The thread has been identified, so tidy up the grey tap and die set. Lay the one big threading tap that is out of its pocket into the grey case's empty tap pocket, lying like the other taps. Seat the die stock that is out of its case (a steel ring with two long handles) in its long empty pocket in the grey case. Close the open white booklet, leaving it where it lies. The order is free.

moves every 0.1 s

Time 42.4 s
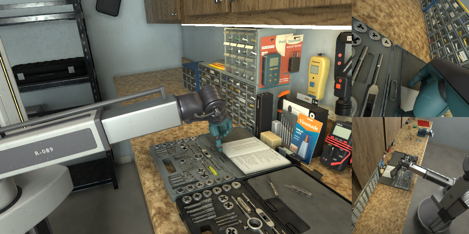C522 R528608447518598493515504599028t516515622i515580623m507536586r491532578l482532570e494560417

R500496503483499495500
R501496503482499494500t494504499
R502496502482500494500
R502496502482500494500
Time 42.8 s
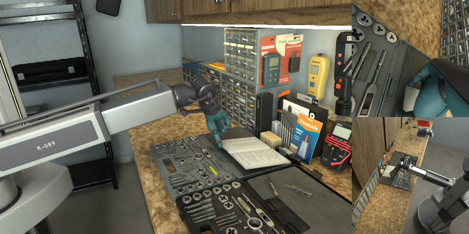C522 R528606448526592469516527595028t515515622i515580623m507536586r491532578l482532570e491555429

R503497501482500494500
R503497501482499494500
R503497501482499495500
R503498501482500495500
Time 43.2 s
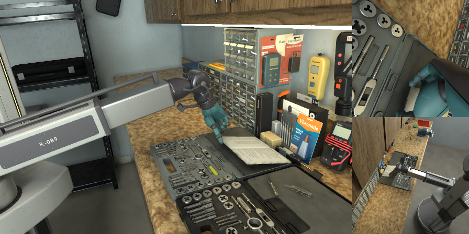C522 R529604448533578447519549585028t515515622i515580623m507536586r491532578l482532570e488554441

R504499500483501495500
R504499500486503495500
R506499499491509497500
R507500498496514499500
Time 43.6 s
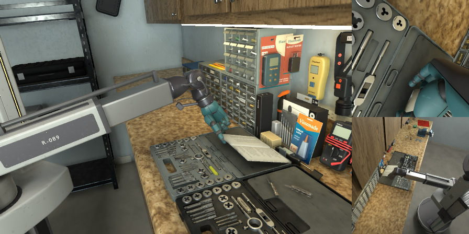C522 R530603448533564431528563572028t514515622i515580623m507536586r491532578l482532570e487556451

R507500499499514500500t497505499
R505500499500512500500
R504500498500508501500
R503501498500504501500t497505500
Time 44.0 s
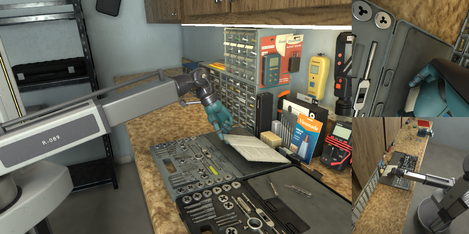C522 R531603447520564425540564565028t514515622i515580623m507536586r491532578l482532570e491556454

R499500498
R495500497
R492500495t498505499
R491499495
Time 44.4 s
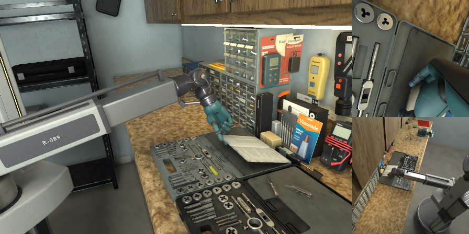C522 R529604446519564425541564565024t512519622i515580623m507536586r491532578l482532570e490556453

R494499496t502499500
Rt503496500
R500500499t503496501
hold
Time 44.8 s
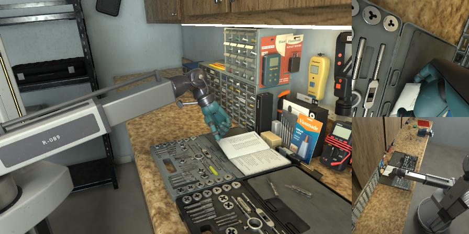C522 R528603446519564425540564565026t514518621i515580623m507536586r491532578l482532570e488556453

Ri500499500
R501499498501500500500
R501497497503499499500t500501500i500498500
R503492495509498499500i500497500
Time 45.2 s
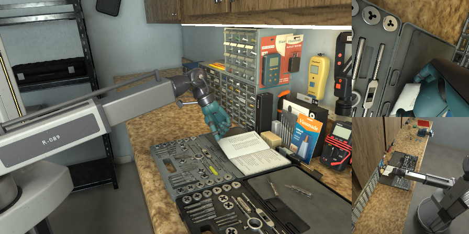C522 R528603446519564426540564566027t515516622i515580623m507536586r491532578l482532570e488555452

R505486493517496498500t501507499i501492500m500499499r500499498l501500499
R508481488524494498500t500501500i500497500m500500501r500500499l500501501
R511478483530493497500t500503500i500496500
R515478479533492497500t499505500i499497500
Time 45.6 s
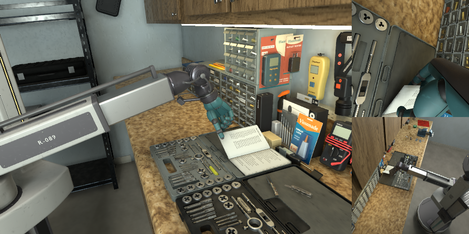C522 R531597443527584452536538586021t515519622i515574623m507536587r491532578l482532570e488548433

R516479475534492497500t500503500i500497500
R515484470533492497500t500504500i500497500
R514489466533492497500t500501500i500499500
R512494464531492497500t501507498i501494499m500499498r500499498l501500499
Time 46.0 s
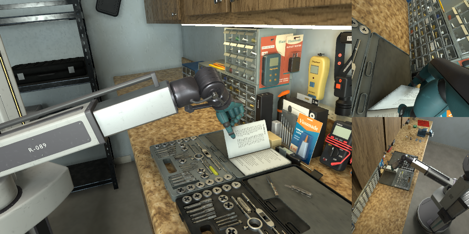C522 R537590433533594499525492596015t515524622i515571623m507536587r491532578l482533570e493549402

R511499465527494497500t500501500i500500501m499500500r500499500l501500501
R510507467520496498500t500502500i500499500l501500501
R509513469511498498500t500507498i500494499m500499498r500499497l501499499
R508518472506499499500t499500500i499500500m501500500r500500499l500500501
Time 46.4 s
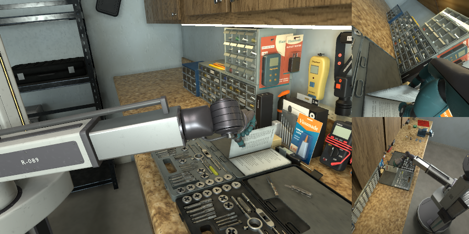C522 R542592421535589529518464591009t515528621i515567623m506536586r491531578l482532570e498560381

R507522475504499499500t500503499i500496499m500500499r500500499l501500500
R506523480504500499500t500496502i500504501m500501501r500501501l500501501
R504522485503500499500t500497501
R502517489502500499500
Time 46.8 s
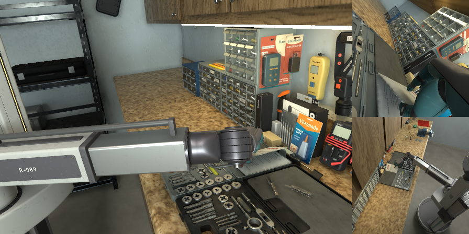C522 R544601413536587534517458589010t515527622i515568623m506536586r491532578l482532570e500570372

R501512493
R502506494501500500500
R502502493
R502501492
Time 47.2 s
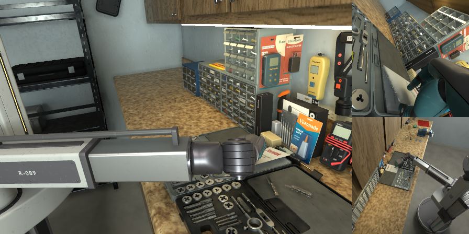C522 R545605410537586536516457589012t515526622i515569623m506537586r491532579l482532570e501573369

R502501492
R502500493
R502499493
R502494492499500500500
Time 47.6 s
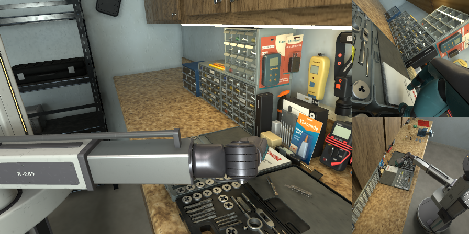C522 R546605408537586535516457589012t515526622i515569623m506537586r491532579l482532570e502574367

R502486491498501501500
R502477493492506504500
R502472496485512506500
R502473498484512505500
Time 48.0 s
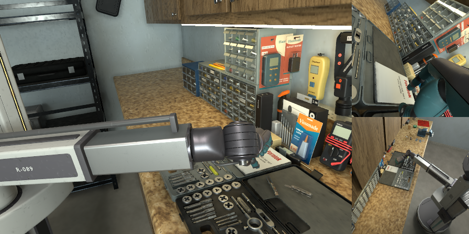C522 R547597405534591522526468591012t515526622i515569623m506537586r491532579l482532570e501562369

R501479497488509503500
R501488498494505501500
hold
R500499499500500500500
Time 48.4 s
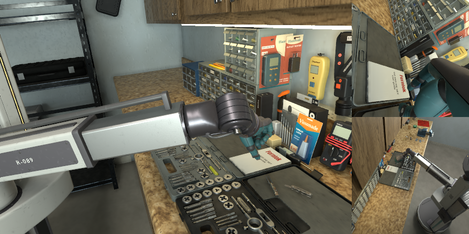C522 R547591404533594509535479592012t515526622i515569623m506537586r491532579l482532570e499553374

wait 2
Rt500498501i499503500
Rt500488502i499514500
Rt500478502i500525498
Rt500470500i500528496
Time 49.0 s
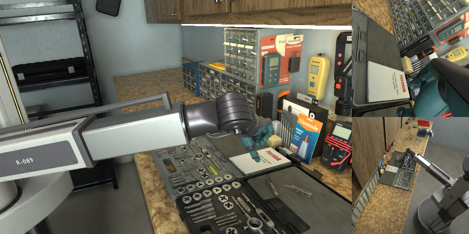C522 R547591404533594509534479592030t515515624i515583623m506537586r491532579l482532570e500553374

Rt500477499i501520496
Ri501511497
Rt500493499
Rt500497499
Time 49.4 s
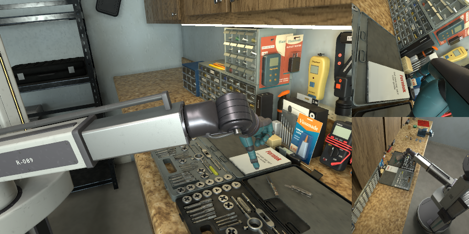C522 R547591404533594509534479592063t515492623i516603619m506537586r491532579l482532570e500553374

R500500498t500499499i500499500
R501502495501503502500t500504499i499496501
R503503491502508503500t500507500i499493502
R505504488504516506500t500510500i500491503
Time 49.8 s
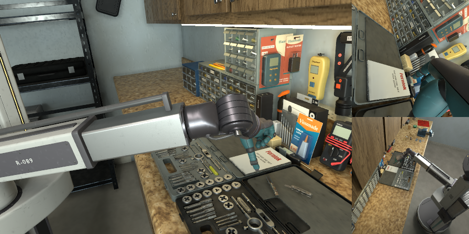C522 R548592402532595508540479589059t515494622i515600620m506537586r491532579l482532570e499554373

R505505486505523508500t500510500i500490502
R505506486505527509500t500510495i500490496
R505506486505529510500t500511488i500491492
R505507487504530510500t500509487i500492487
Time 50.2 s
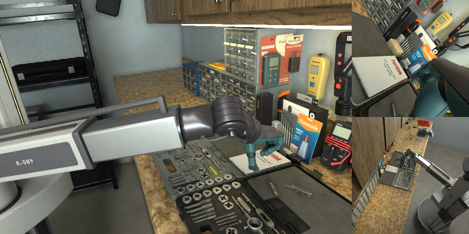C522 R549595396521598506572481567038t515508617i515586618m506537586r491532579l482532570e497555374

R505507487503530510500t501509489i501491487
R505507487502531509500t501509493i501490491
R505508487501531509500t502509495i502490496
R504509488500530509500t501510497i501491499
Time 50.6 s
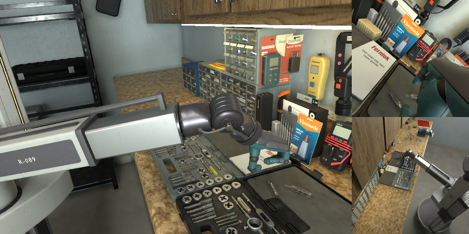C522 R551598391508600503596491527020t517520605i517574605m506537586r491532579l482532570e497555379

R504510489499528508500t501506499i501495500
R503511492498520505500t500504500i500495500
R502513494498512503500t500502500i500497500
R501509496499505502500
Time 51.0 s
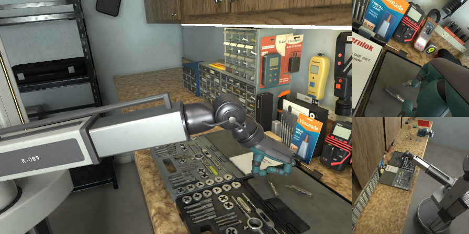C522 R552603387501600500600499497010t517527604i517568605m506537586r491532579l482532570e499557384

R501503498t500502500
Rt500500499i500497499r500499499
R500500499t500499500i500499500
Rt500499500
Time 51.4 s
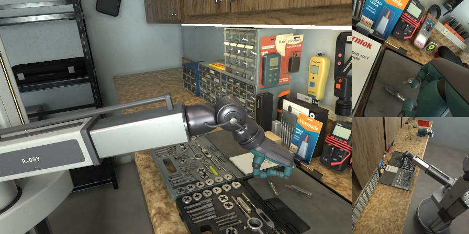C522 R552604387500600500600500496009t517527604i518566605m506537586r491531578l482532570e500557384

R500502499t500501500i500501500
R500504500t500502500
R500505500
R500505500
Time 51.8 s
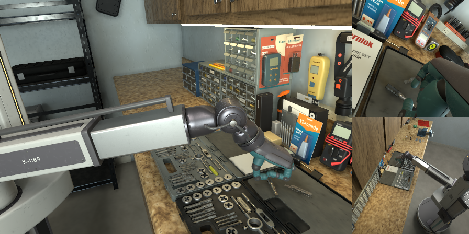C522 R552606387500600500600500496008t517529604i518567605m506537586r491531578l482532570e500559385

R500506500500501500500
R500506501
R500505501
R500505500500500499500
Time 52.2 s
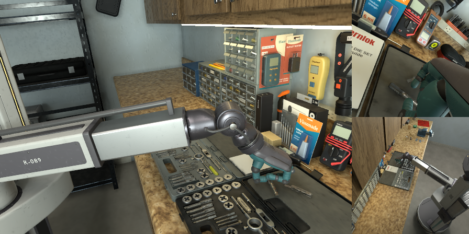C522 R552608388500600500600500495008t517529604i518567605m506537586r491531578l482532570e500561385

R500505499
R500506499
R500506499
R500505499
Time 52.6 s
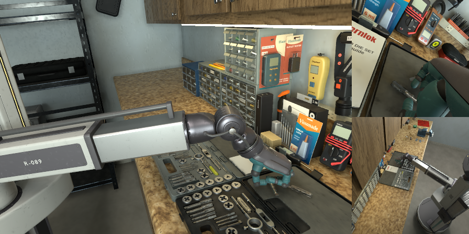C522 R553611388501600500600499495008t517529604i518567605m506537586r491531578l482532570e499563385

R500505499
R500506499
R500506499
R500506499
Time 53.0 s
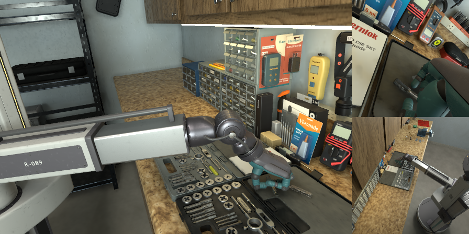C522 R553613388501600500600499495008t517529604i518566605m506537586r491531578l482532570e499565386

R500505499
R500499499
R500499499
hold
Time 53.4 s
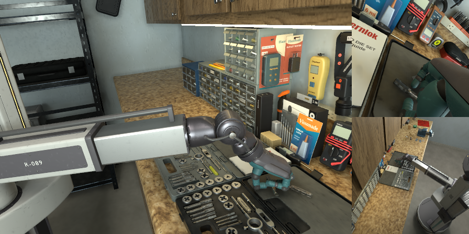C522 R553613388501600500600499495008t517529604i518567605m506537586r491531578l482532570e499565386

hold
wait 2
Rt500501500i500499500
Rt500504500i500496500
hold
